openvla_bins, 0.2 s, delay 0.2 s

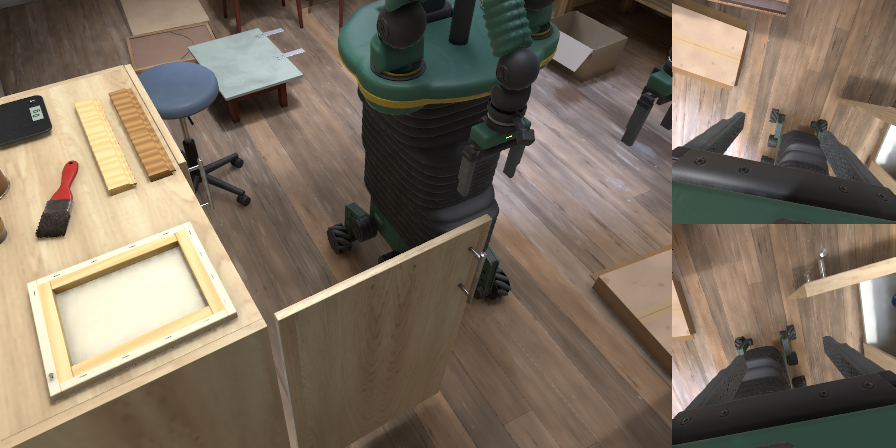R 317 -94 1108, 1 67 74, -89 34 -31, 110. L 678 -202 1140, 1 67 74, -89 34 -30, 110. Base. Camera 1653, -1 -67 -74

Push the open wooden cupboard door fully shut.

128 128 128 128 128 128 255 128 128 128 128 128 128 255 128 128 128
